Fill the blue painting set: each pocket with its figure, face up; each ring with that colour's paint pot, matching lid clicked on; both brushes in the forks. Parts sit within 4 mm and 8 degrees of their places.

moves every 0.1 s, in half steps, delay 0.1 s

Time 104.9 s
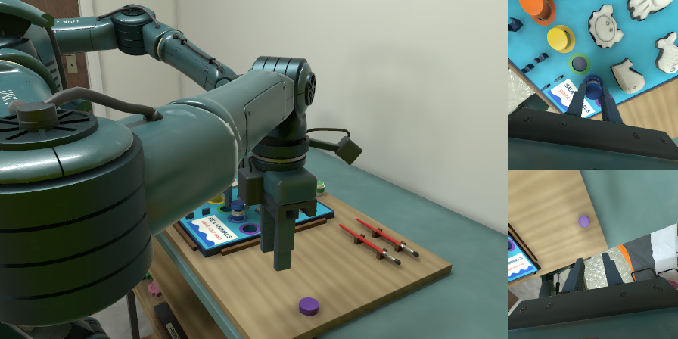C521 R508572363500600500536500407033e477519295 L493589430499600500597501475027e439511478

L500510500
L500510500
L500508500
L500508500
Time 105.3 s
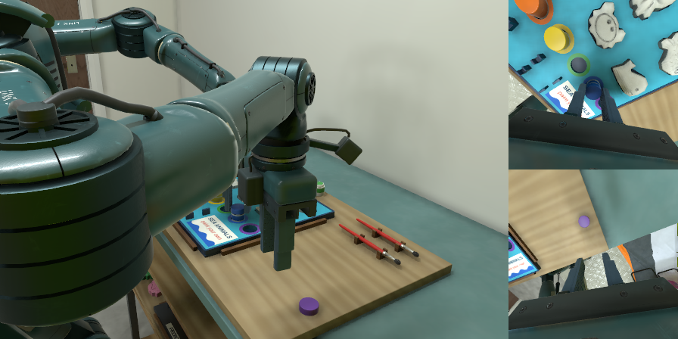C521 R508572363500600500536500407033e477519295 L493591430499600499597501475027e439512478

L500510500
L500514500
hold
L500510500
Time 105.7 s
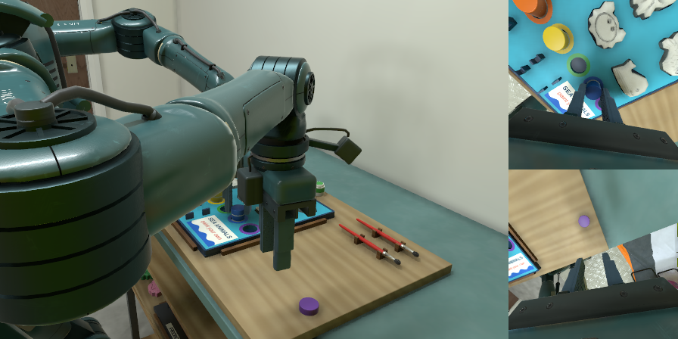C521 R508572363500600500536500407033e477519295 L493591430499600499597500475027e439512478

L500506500
L500502500
L500500500
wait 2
L500500500500500500510
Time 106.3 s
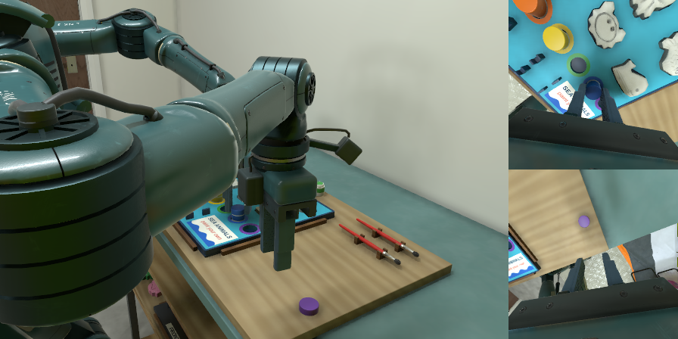C521 R508572363500600500536500407033e477519295 L493591430499600500597501475027e439512478

L500500500500500500508
hold
hold
L500492500
L500478500
